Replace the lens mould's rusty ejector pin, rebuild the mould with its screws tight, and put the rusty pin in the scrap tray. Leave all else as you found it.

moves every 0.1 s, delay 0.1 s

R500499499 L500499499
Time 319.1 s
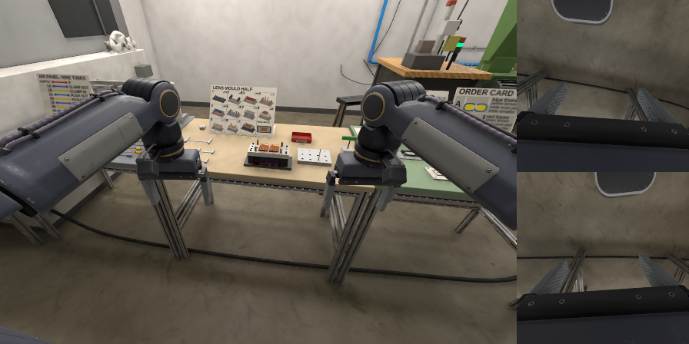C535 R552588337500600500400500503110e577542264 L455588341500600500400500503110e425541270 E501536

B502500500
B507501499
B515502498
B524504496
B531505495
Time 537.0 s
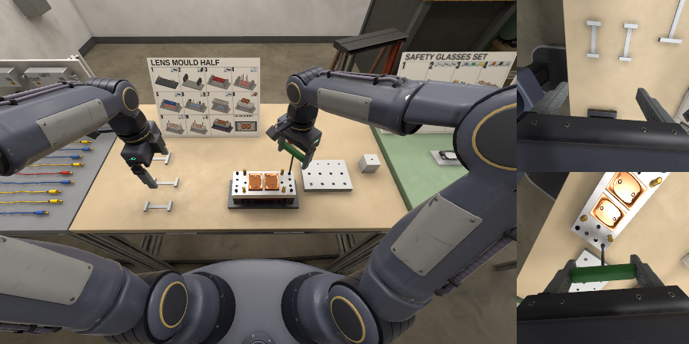C554 R524625351500600500449500586083e564539289 L429623339500600500500500600106e419537266 E500555

R500501499500563500500
R500501499500562500500
R500501499500558500500e494498499
R500501499500538501500
R500501499500515501500
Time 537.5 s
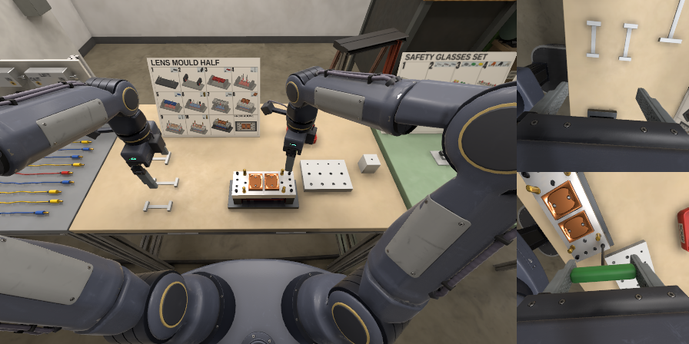C554 R524625351501600500540500592083e560538288 L429623339500600500500500600106e419537266 E500555

hold
hold
R500498499
R500495499500497500500
R500495499500477500500
R500497498501454500500
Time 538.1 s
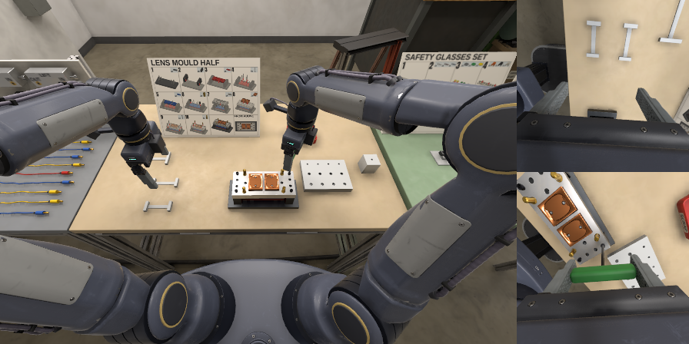C554 R524624351500600500541500591083e561538287 L429623339500600500500500600106e419537266 E500555

R501499498500441501500
R501499498500440500500
R501499499500438500500
R500499499500438500500
R501499499500438500500
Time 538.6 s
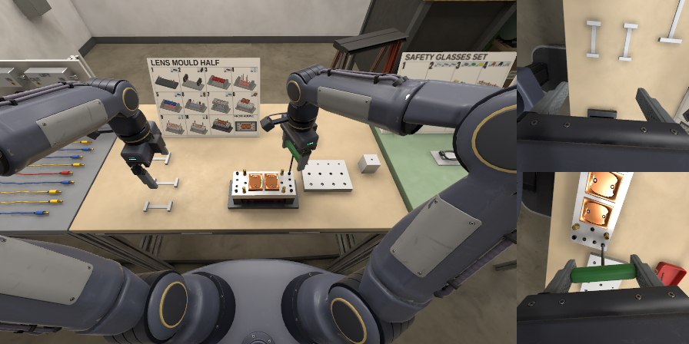C554 R524624351500600500442500581083e565539289 L429623339500600500500500600106e419537266 E500555

R501500499500439500500
R501500498500439500500
R501499499500438500500
R501499499500438500500
R501499499500438500500
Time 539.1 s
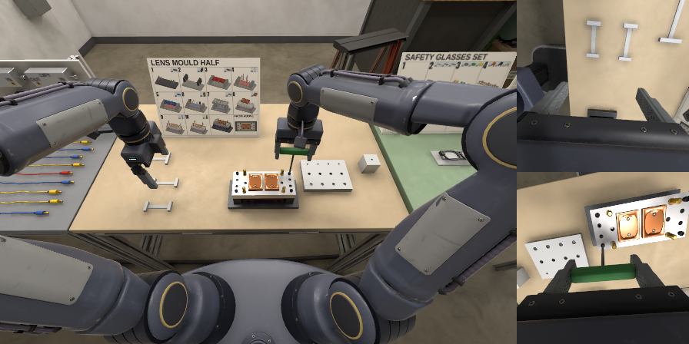C554 R524624351500600500401500485083e569541291 L429623339500600500500500600106e419537266 E500555

R500500499500439500500e510506507
R500500499500438500500
R500500500500439500500
R501499500500439500500
R501499499500438500500
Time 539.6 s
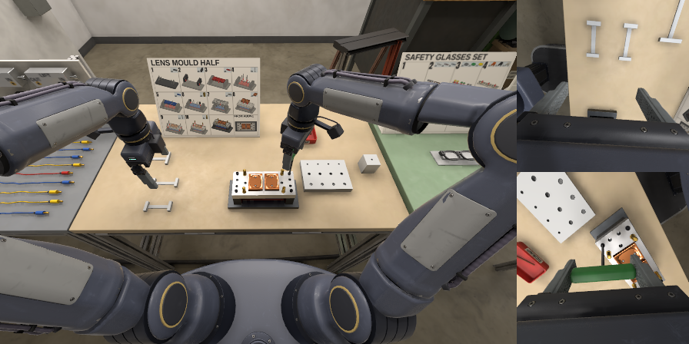C554 R524624351500600500468500405083e574544294 L429623339500600500500500600106e419537266 E500555

R500499499500437500500
R500500499501439500500
R500499500501439500500
R500499499500438500500
R500499499500438500500e512511510
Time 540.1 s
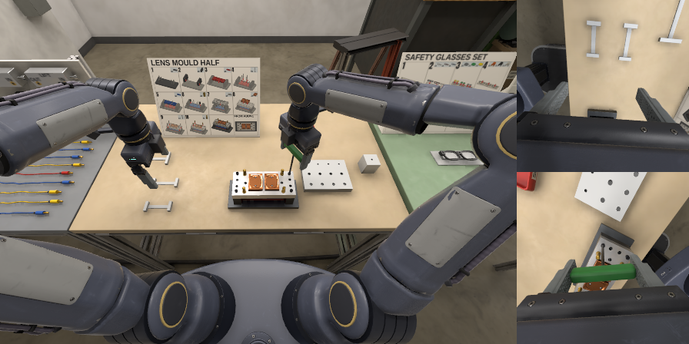C554 R525624351500600500570500429083e578547297 L429623339500600500500500600106e419537266 E500555

R500500499500439500500
R500500499500443500500
R500500499500464500500
R500501499500486500500
R500502499
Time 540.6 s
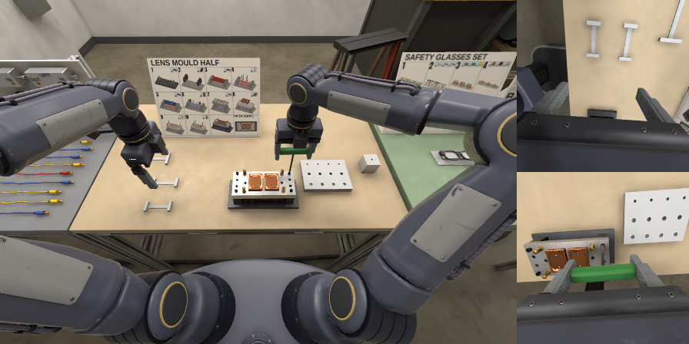C554 R524624351500600500600500508083e582551300 L429623339500600500500500600106e419537266 E500555

R500503499
R500503499
R500502499500504500500
R500501499500524500500
R501502499500546501500
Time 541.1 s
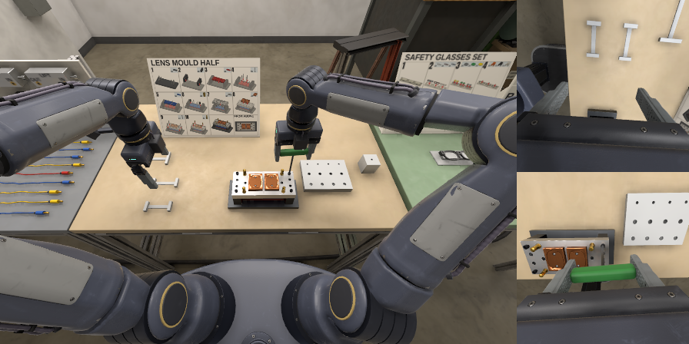C554 R524625351500600500600500507083e582551301 L429623339500600500500500600106e419537266 E500555

R501502499500558500500
R501502499500561500500
R500502499500562500500
R501502499500563500500
R500502499500563500500
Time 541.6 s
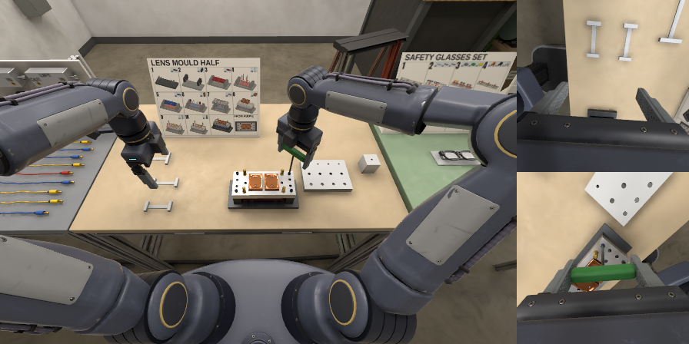C554 R525625351500600500564500423083e578547297 L429623339500600500500500600106e419537266 E500555

R500502498500562500500
R500502498500563500500
R500502498500562500500
R500502498500562500500
R500502498500563500500e494497497
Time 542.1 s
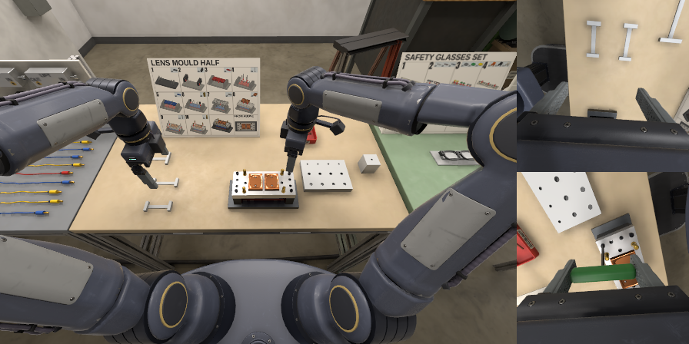C554 R524625351500600500460500408083e572543293 L429623339500600500500500600106e419537266 E500555

R500502499500562500500
R500502499500563501500
R500502499500561501500
R500502499500563500500
R500502499500562500500
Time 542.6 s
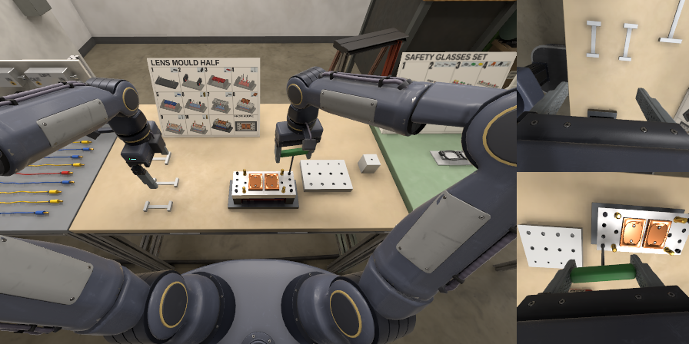C554 R524625351500600500400500495083e569541291 L429623339500600500500500600106e419537266 E500555

R500502499500563500500
R500502499500562501500
R500502499500562501500
R500502499500562500500
R500502499500562500500
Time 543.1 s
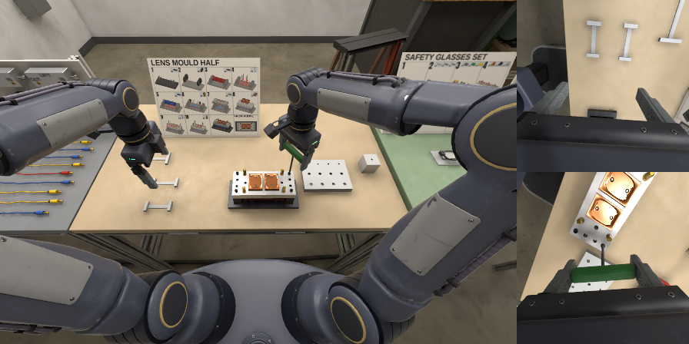C554 R524625351500600500459500591083e563539289 L429623339500600500500500600106e419537266 E500555

R500502499500563500500
R500502499500559500500
R500502499500538500500
hold
R500502499500503501500
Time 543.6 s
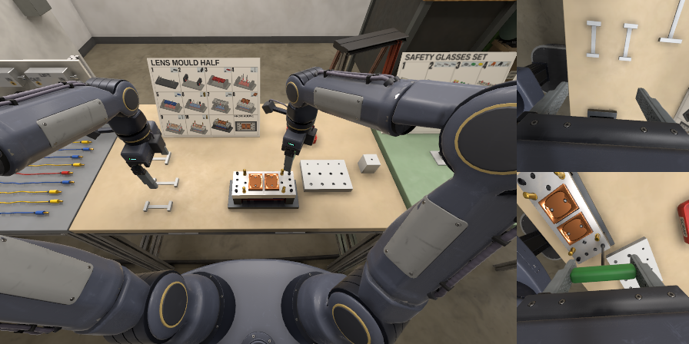C554 R524625351500600500544500590083e559537287 L429623339500600500500500600106e419537266 E500555

hold
hold
R500498499
R500495499501497500500
R500495499501477500500
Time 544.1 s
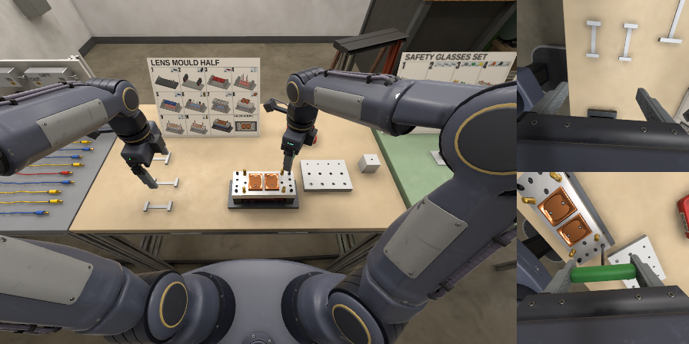C554 R524625351500600500544500590083e559537287 L429623339500600500500500600106e419537266 E500555

R500497498500454500500
R500499498500440500500
R500499499500439500500
R501499499500439500500e512504506
R501499499500439500500
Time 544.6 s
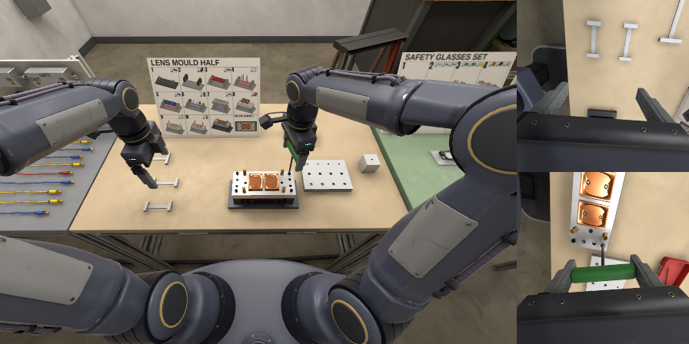C554 R524624351500600500451500587083e564539288 L429623339500600500500500600106e419537266 E500555

R501500499500439500500
R501500498500438500500
R501500499500438500500
R501499499500438500500
R501499499500438500500
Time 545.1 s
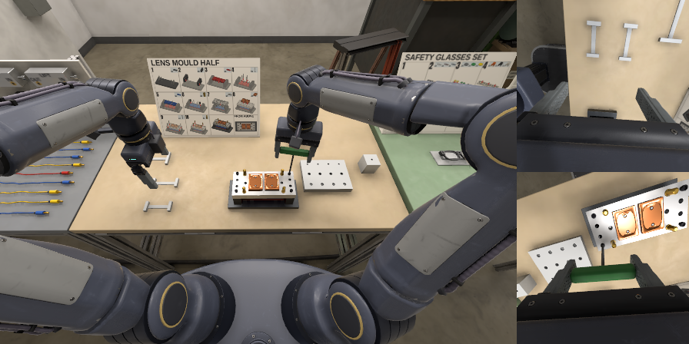C554 R524624351500600500400500495083e568541290 L429623339500600500500500600106e419537266 E500555

R501499499500439500500
R500500499500439500500
R500500500500438500500
R500500499500439500500
R501499499500438500500
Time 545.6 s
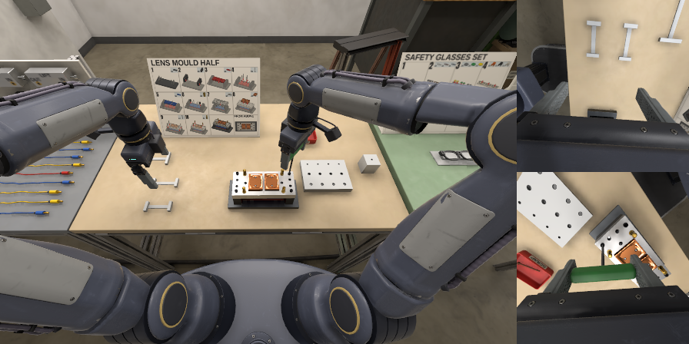C554 R524624351500600500459500409083e572543293 L429623339500600500500500600106e419537266 E500555

R501499499501439500500
R500499500501439500500e511508507
R500500499500438500500
R500500500500438500500
R500499499500439500500
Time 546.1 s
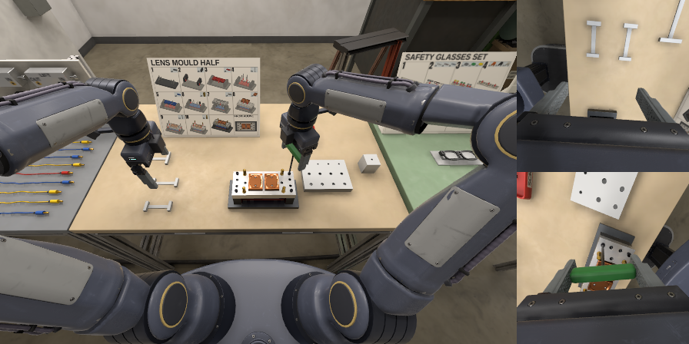C554 R524624351500600500562500422083e577546296 L429623339500600500500500600106e419537266 E500555

R500499499500439500500
R500499499500439500500
R500500499500443500500
R500501499501464500500
R500501499500485500500
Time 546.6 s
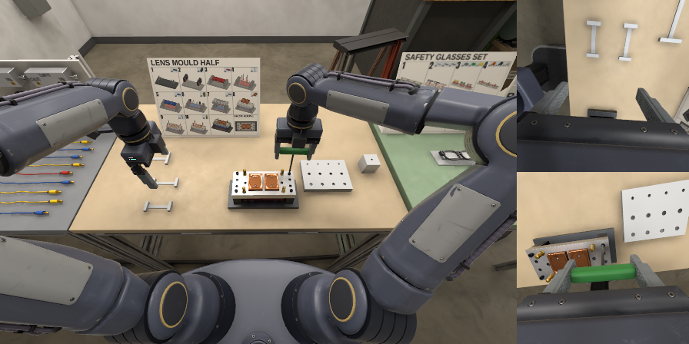C554 R524624351500600500600500507083e581550300 L429623339500600500500500600106e419537266 E500555

R500501499
R500503499
R500503499
R500502499501504501500
R500502499501524501500
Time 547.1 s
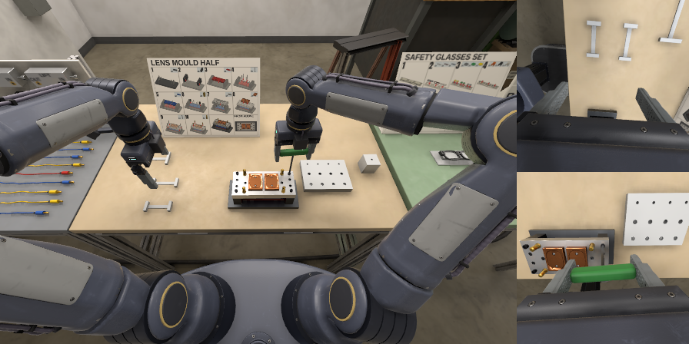C554 R524625351500600500600500507083e581550300 L429623339500600500500500600106e419537266 E500555

R500502499500547501500
R500502499500559500500
R500502499500563500500
R500502499500562500500
R500502499500562500500e493495496
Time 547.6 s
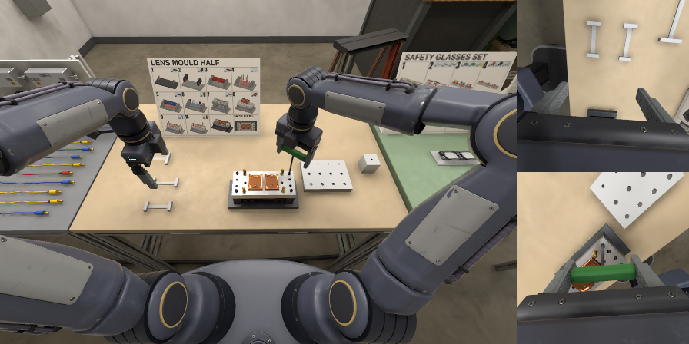C554 R524625351500600500563500422083e577546297 L429623339500600500500500600106e419537266 E500555

R500502499500562500500
R500502499500563500500
R500502499500563501500
R500502498501563500500
R500502498501561500500
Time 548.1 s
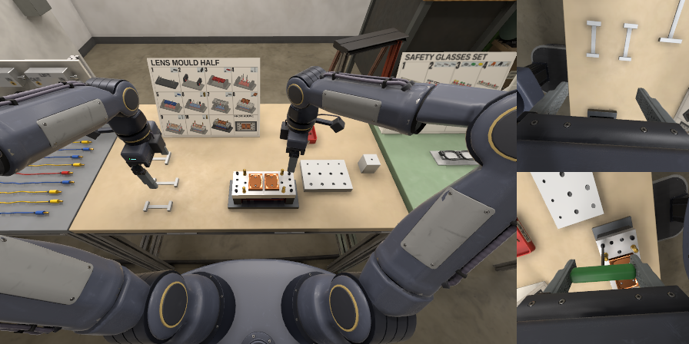C554 R524625351500600500460500408083e572543294 L429623339500600500500500600106e419537266 E500555

R500502499500562500500
R500502499500562501500
R500502499500562501500
R500502499500562500500
R500502499500563500500
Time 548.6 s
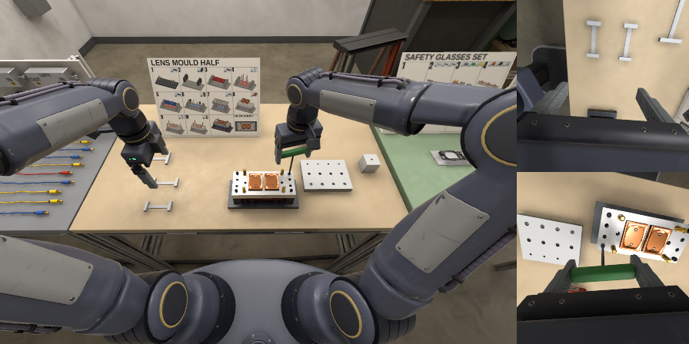C554 R524625351500600500401500483083e569541291 L429623339500600500500500600106e419537266 E500555

R500502499500563500500
R500502499500563501500
R500502499500562501500
R500502499500563500500
R499502499500564500500e493498499
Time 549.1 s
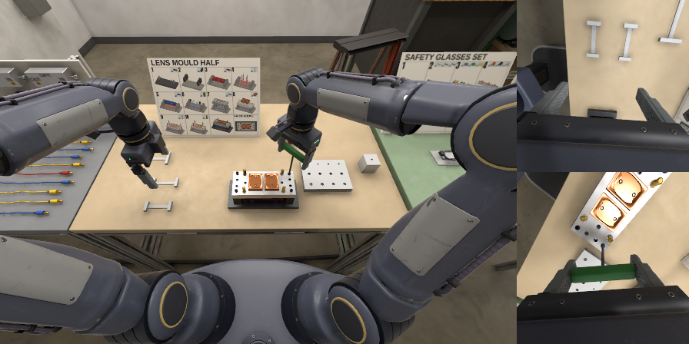C554 R524625351500600500449500586083e563539289 L429623339500600500500500600106e419537266 E500555

R500502499500564500500
R500502499500564501500
R500502499500559500500
R499502499500540500500
R500502499500518500500
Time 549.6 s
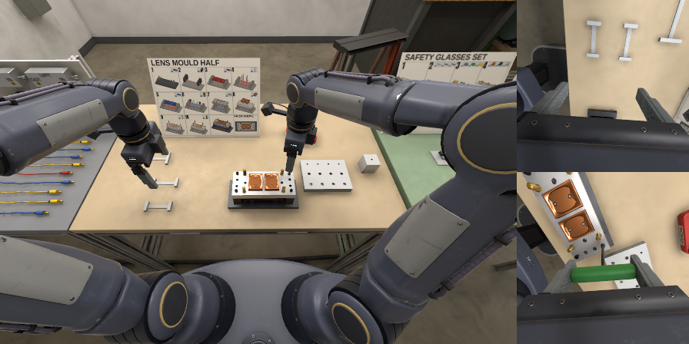C554 R524625351500600500537500593083e560538288 L429623339500600500500500600106e419537267 E500555

hold
hold
R499502499500501500500
R499501499500495500500
R499492499500483500500
R499481499500469501500
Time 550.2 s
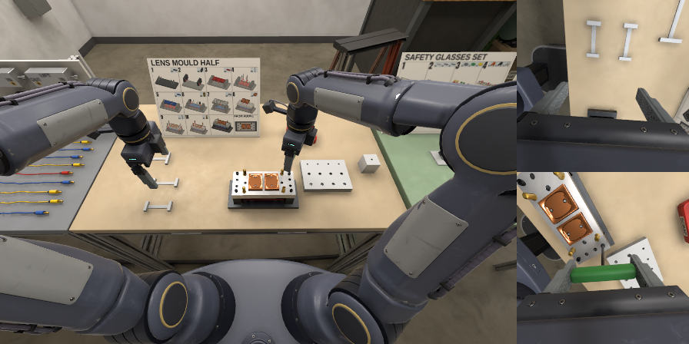C554 R524625351500600500537500593083e560538287 L429623339500600500500500600106e419537266 E500555

R498476498500456501500
R496481497500447500500
R491489495500442500500
R486495494500440500500
R485498493500441500500
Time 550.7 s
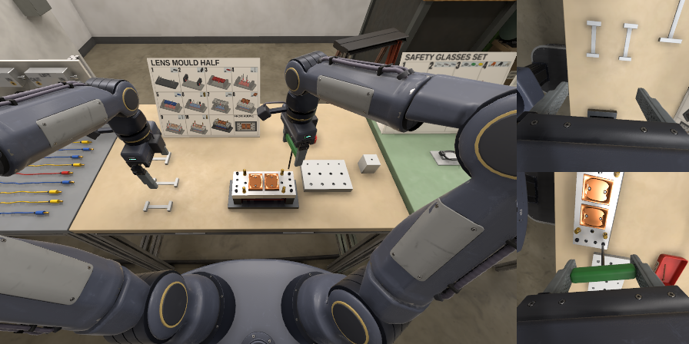C554 R521617350500600500452500588083e563538287 L429623339500600500500500600106e419537266 E500555

R485499493500442500500
R484499493500441500500
R484500493500442500500
R484500493500442500500
R485500493500442500500
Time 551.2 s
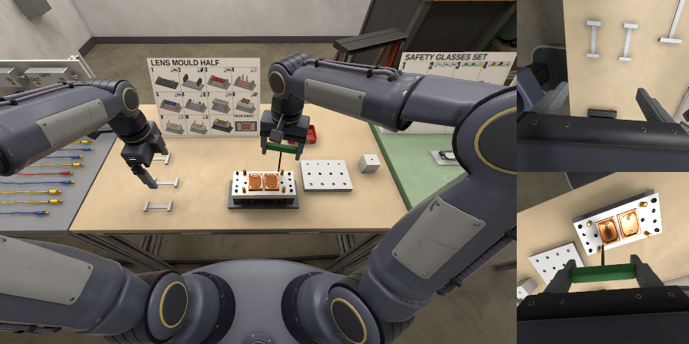C554 R513617347500600500400500502083e563539290 L429623339500600500500500600106e419537266 E500555

R485499493500442501500
R484499492500442501500e503506511
R484499492500441500500e503507513
R484500492500440500500
R485499493500441500500
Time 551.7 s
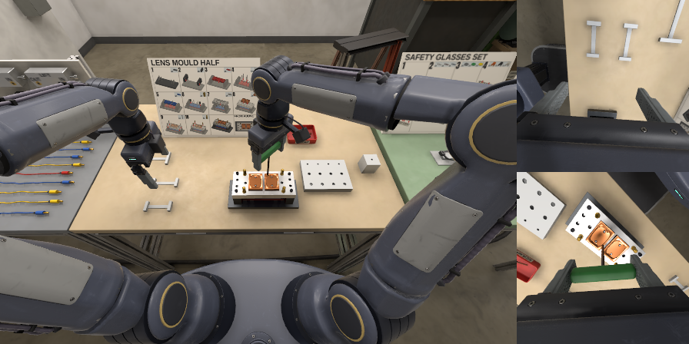C554 R504617343500600500449500414083e564542296 L429623339500600500500500600106e419537266 E500555

R485500493500442500500
R484499492500441500500
R485500493501442500500
R485499493501442501500
R484499492500442500500
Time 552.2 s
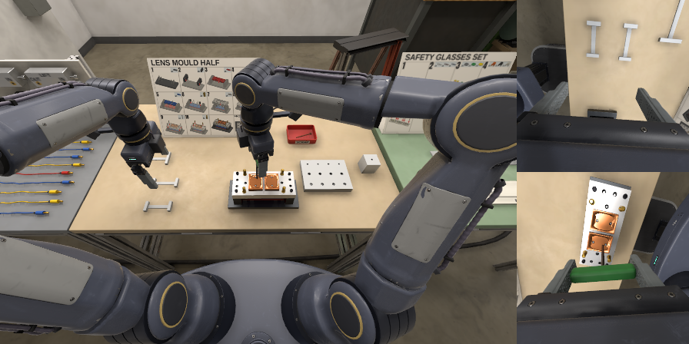C554 R496617340500600500549500413083e564546302 L429623339500600500500500600106e419537266 E500555

R484499493500442500500
R484500493500442500500e497514519
R485500492500441500500
R485500492500443500500
R485499493500442501500
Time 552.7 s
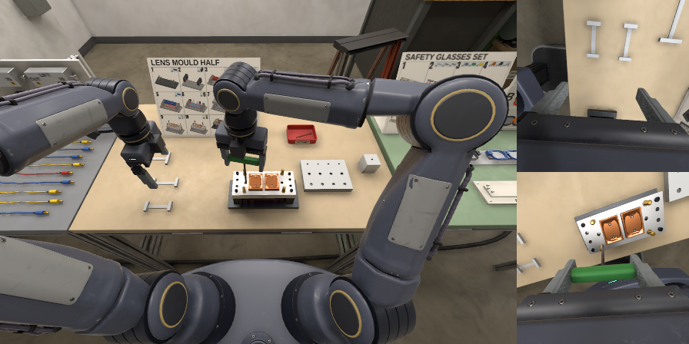C554 R488617337500600500600500499083e561552311 L429623339500600500500500600106e419537266 E500555

R486500493500444501500
R488504494500452500500
R491508495500464500500
R495507496500479500500
hold
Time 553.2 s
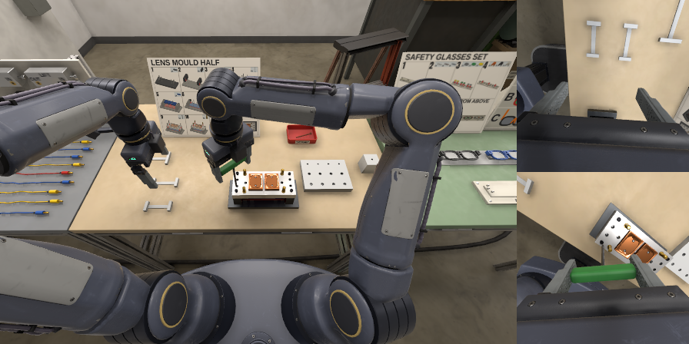C554 R482618334500600500571500570083e558557318 L429623339500600500500500600106e420537266 E500555

hold
R500499499500500500500
hold
R501500499500497500500
R502506499500485500500
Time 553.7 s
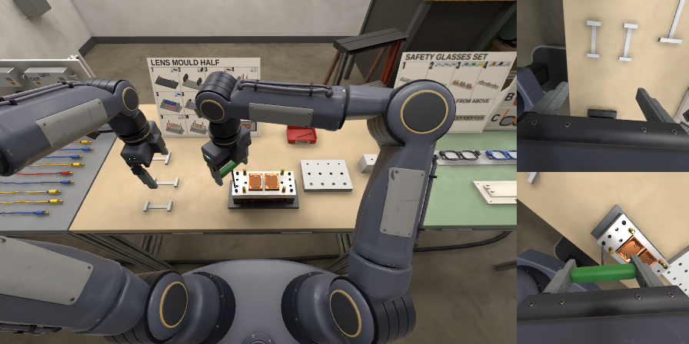C554 R481619334500600500566500575083e558558318 L429623339500600500500500600106e420537266 E500555

R502511500500475500500e503513512
R501510500500480500500
R501505500500492500500
R500503498
R500503498
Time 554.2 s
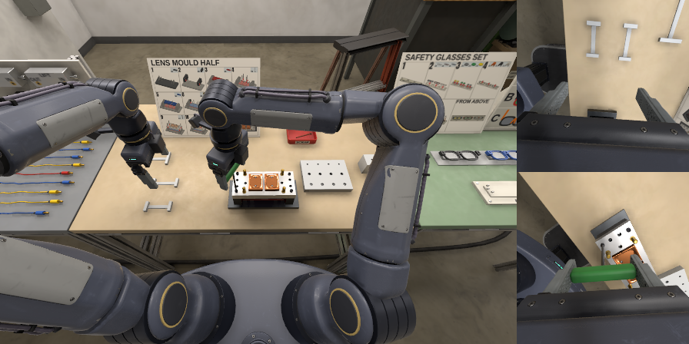C554 R481623334500600500545500590083e558562322 L429623339500600500500500600106e419537266 E500555

R501502499
R500502499500504501500
R501501499500525501500
R500500499501548501500
R500500499500561500500
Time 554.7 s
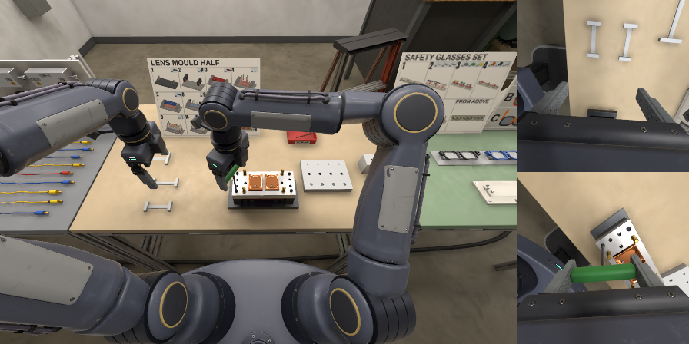C554 R481624334500600500556500583083e558561321 L429623339500600500500500600106e419537266 E500555

R500500500500562500500
R501500500500563500500
R501500499501564500500e496487486
R501500499501563500500
R501500499501562500500
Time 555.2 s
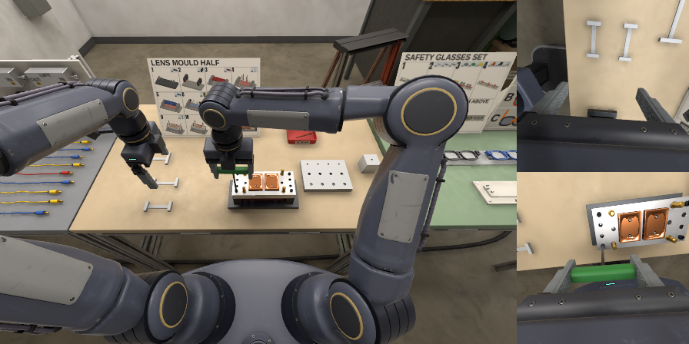C554 R482624334500600500599500487083e556553313 L429623339500600500500500600106e419537266 E500555

R501500499500563500500
R501500499500563500500
R501500499500563500500
R501500499501564500500
R501500499500564500500
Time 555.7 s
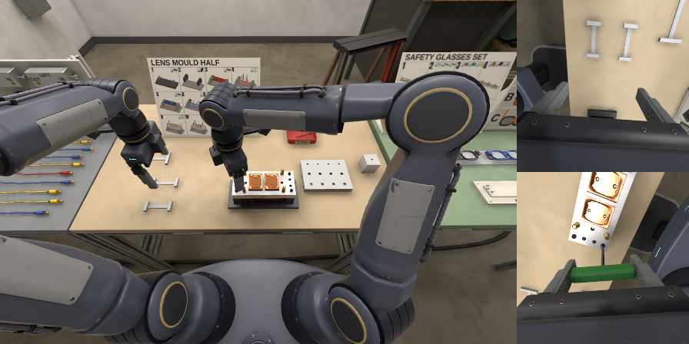C554 R482624334500600500521500402083e551546304 L429623339500600500500500600106e419537266 E500555

R501500499500564500500
R501500499500562500500
R500500499500562499500
R500500499500564499500e491495491
R500500498500562500500
